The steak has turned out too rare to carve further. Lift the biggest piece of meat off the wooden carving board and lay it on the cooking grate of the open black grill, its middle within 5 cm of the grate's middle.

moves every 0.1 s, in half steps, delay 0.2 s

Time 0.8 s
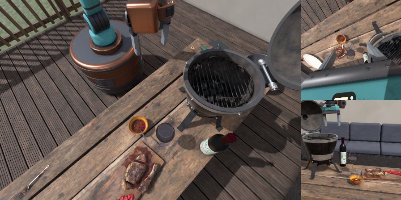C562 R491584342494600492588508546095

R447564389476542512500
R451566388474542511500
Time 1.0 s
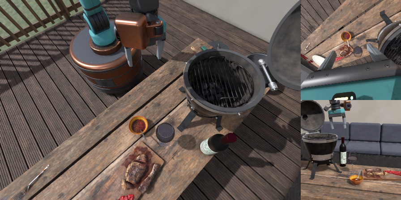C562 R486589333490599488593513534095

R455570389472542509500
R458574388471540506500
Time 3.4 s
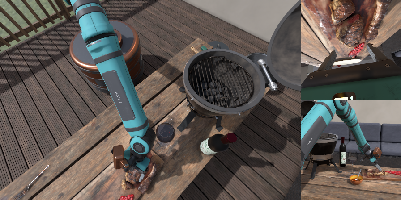C562 R462679246468580449584500446095

R499498502
hold
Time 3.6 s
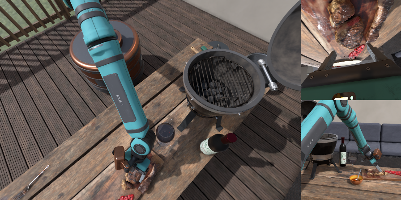C562 R462680246468580449584500446095

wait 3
R499492502
hold
hold
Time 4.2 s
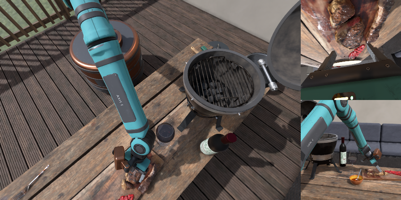C562 R462680246468580449584500446095

hold
R501498502
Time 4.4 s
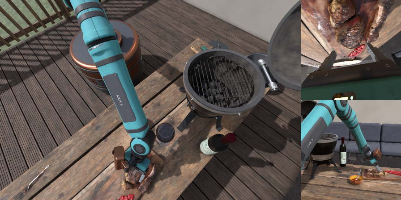C562 R462680246468580449584500446095

R501508502
R501520502
R501528502
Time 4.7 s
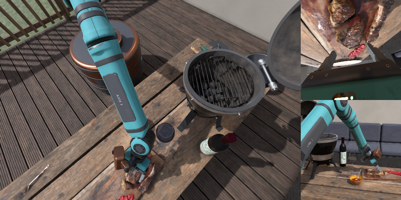C562 R462680246468580449584500446095

R502530501
R500526500
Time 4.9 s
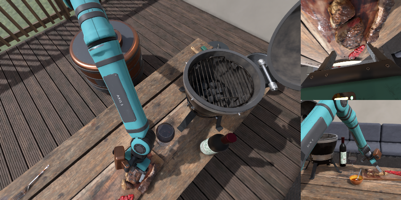C562 R462681246468580449584500446095

R500524500
R499522502
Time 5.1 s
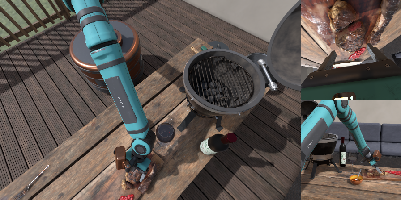C562 R463684246468580449584500446095

R499520502
R499516502
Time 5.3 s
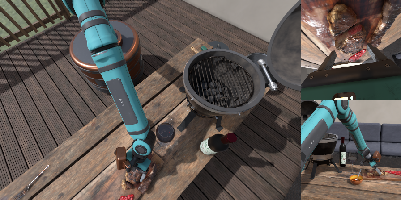C562 R463687246468580449584500446095

R499512502
R500506500
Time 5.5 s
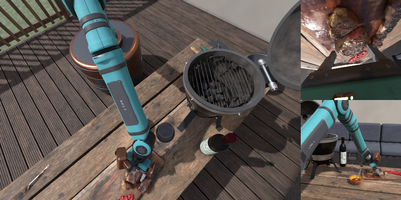C562 R463689246468580449584500447095

R500502500
R500500500
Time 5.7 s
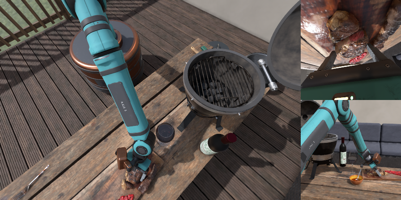C562 R463690246468580449584500446095

R499498502
R499496502500500500466
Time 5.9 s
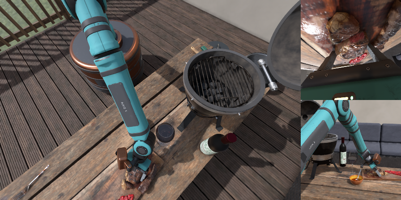C562 R463691246468580449584500446095

hold
hold
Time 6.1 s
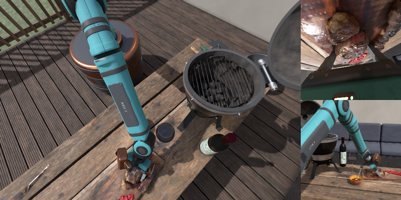C562 R463691246468580449584500446095

hold
hold
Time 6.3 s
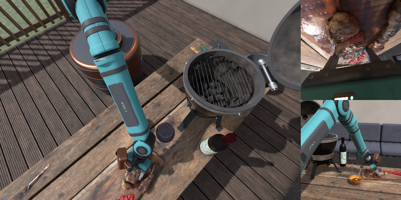C562 R463691246468580449584500447065

R499498502500500500496
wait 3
R502486501
R502472501500502500500
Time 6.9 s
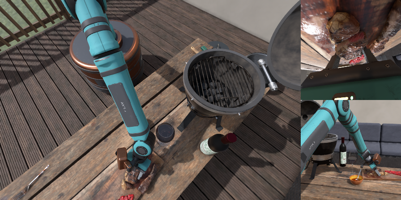C562 R462691246468580449584500446063

R502450501
R499432502
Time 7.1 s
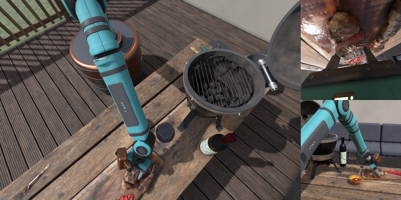C562 R463691246468580449584500446063

R499424502
R499428502
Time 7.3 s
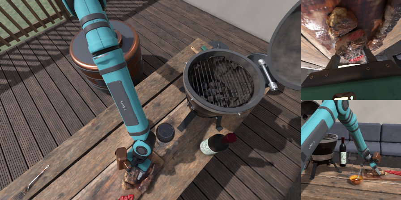C562 R463687246467580450584500446063

R500450500
R499472502
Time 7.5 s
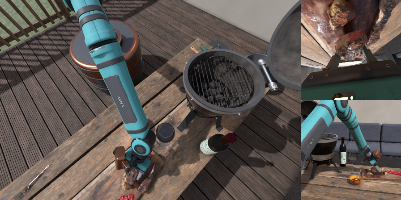C562 R463681246467580450584500446063

hold
hold
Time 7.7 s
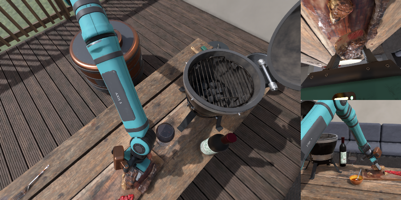C562 R463677246467580450584500446063

hold
R500474506
R499450510498498499500
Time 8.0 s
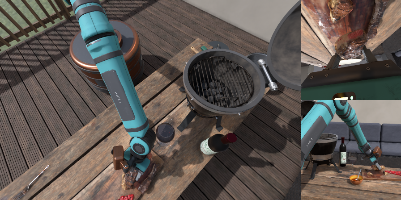C562 R462676246467580450584500446063

R501422517
R502408523
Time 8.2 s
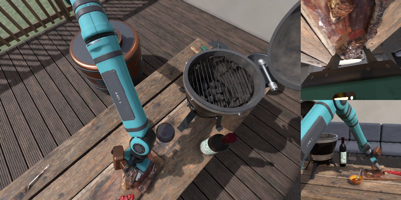C562 R462676246467580450584500446063

R508394529499496502500
R513382535497490503500
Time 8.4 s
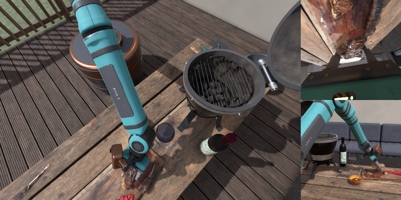C562 R462670247468580449584500446063

R522370540494484505500
R529366544490480505500
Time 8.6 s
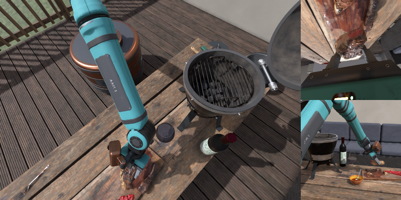C562 R463662249468580449585500447063

R540370549488476505500
R547372553486474506500
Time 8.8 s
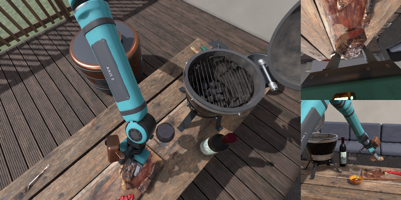C562 R464652252469579446587500450063

R556378558486472506500
R564382560484468506500
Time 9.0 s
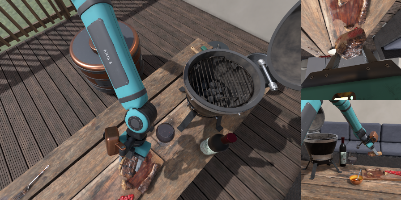C562 R467641256472576442590500456063

R573390563484466504500
R579396567487464502500
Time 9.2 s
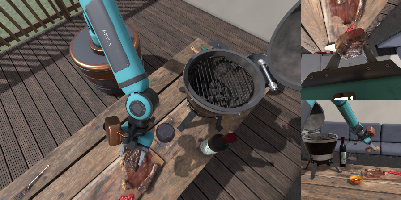C562 R472631260475573437593500464063

R586404571489464503500
R591412574491464502500
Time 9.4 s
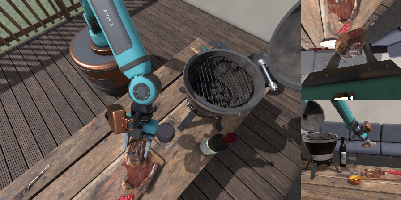C562 R477621265481570431596500473063

R598420578494464500500
R602428580498464499500
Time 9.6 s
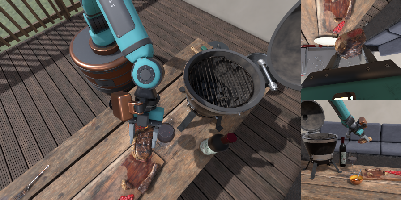C562 R485613271488567427599500483063

R608436581501464498500
R609446584502464499500
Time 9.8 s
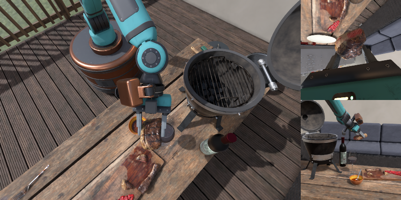C562 R493607277495566425600500494063

R613456585502466499500
R615464585504468499500
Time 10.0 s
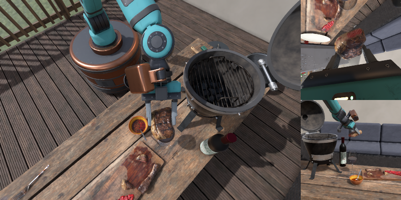C562 R502601284503565424600500504063

R617474586504472499500
R617482586506474502500
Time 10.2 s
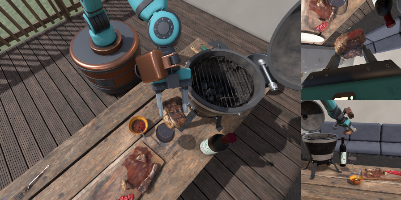C562 R511597291511566426599500514063

R614492587506478502500
R615504585506480502500
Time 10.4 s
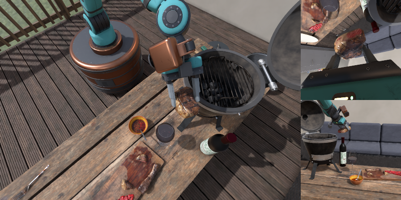C562 R521595298517567428597500523063

R608516581
R601526575504492499500
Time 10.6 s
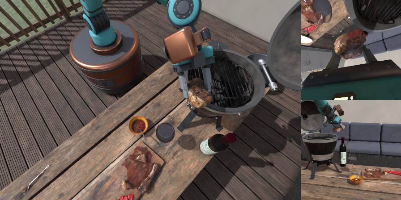C562 R531594305521568430596501529063

R591536568
R581542559
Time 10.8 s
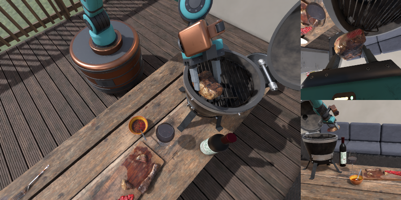C562 R540595312524569432594501534063

R567548549502500501500
R555550541
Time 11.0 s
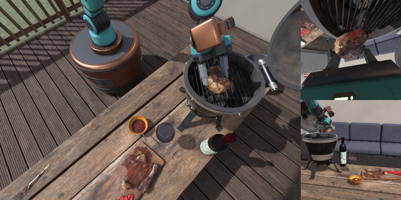C562 R548598318525570433594500535063

R542552533
R533550528
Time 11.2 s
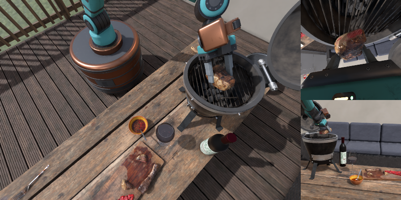C562 R555602323525570433594500535063

R525544522
R518538516
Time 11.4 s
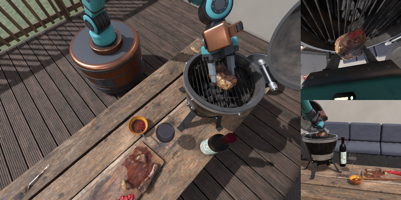C562 R559607326524571433594500535063

R510532509
R506522508
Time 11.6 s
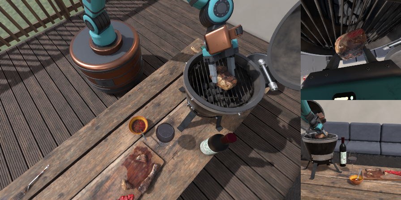C562 R562611328524571433594500535063

R503512505
hold
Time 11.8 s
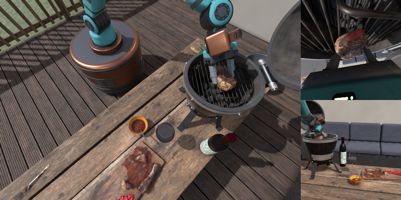C562 R563615329524571434594500535063

R498500501
hold
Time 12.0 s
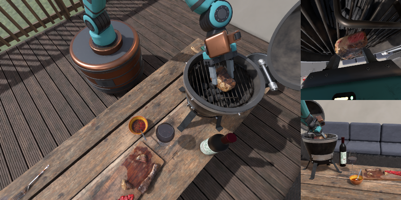C562 R563616329525571434594500535063

hold
hold
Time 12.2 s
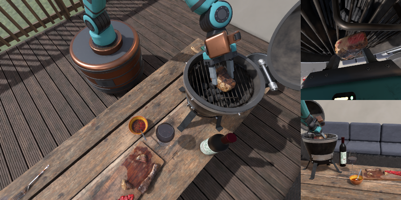C562 R564617329525571434594500535063

hold
R496498499
hold
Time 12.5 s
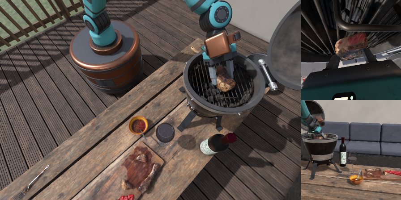C562 R563617329525571434594500535063

hold
hold
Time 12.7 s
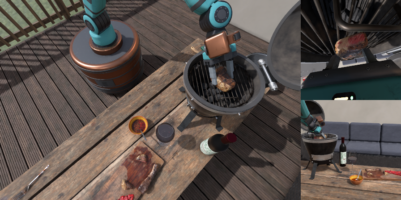C562 R563617329525571434594500535063

R498498501500500500537
R498496501
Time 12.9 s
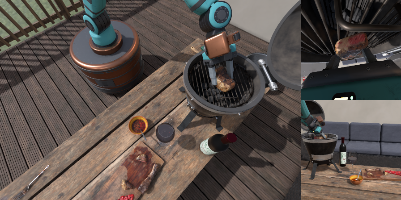C562 R563617329525571434594500535063

R497482503
R496462505
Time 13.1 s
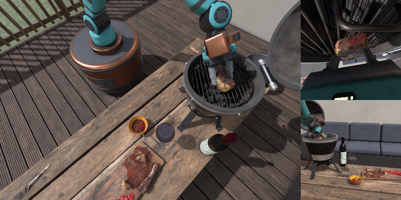C562 R563617329525571434594500535065

R495438511
R490422520
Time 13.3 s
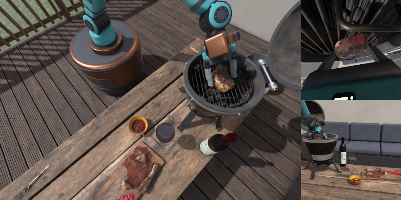C562 R563616329524571434594500535100

R486408533
R480404546
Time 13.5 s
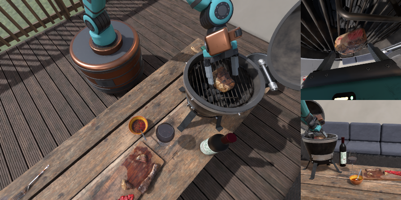C562 R563612330524571434594500535100

R478406556
R476414562
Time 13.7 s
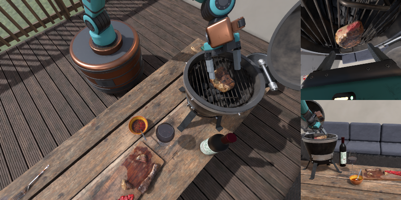C562 R562605332524571434594500535100

R476428562
R476438560
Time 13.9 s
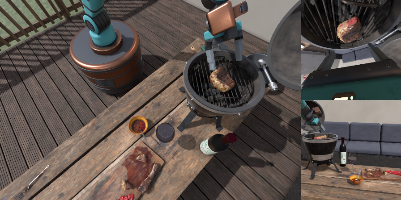C562 R560597337525571434594500535100

R479450552
R481460544
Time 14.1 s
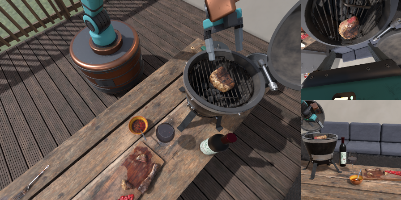C562 R558591342525571434594500535100

R487474530
hold
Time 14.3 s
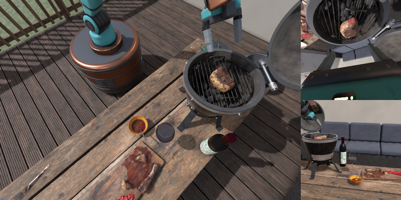C562 R557586347525571434594500535100

hold
hold
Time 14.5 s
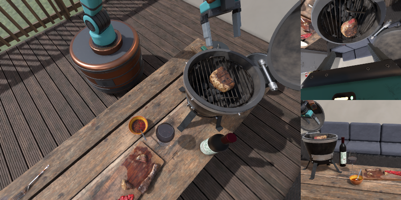C562 R555584350525571434594500535100

R498496499
hold
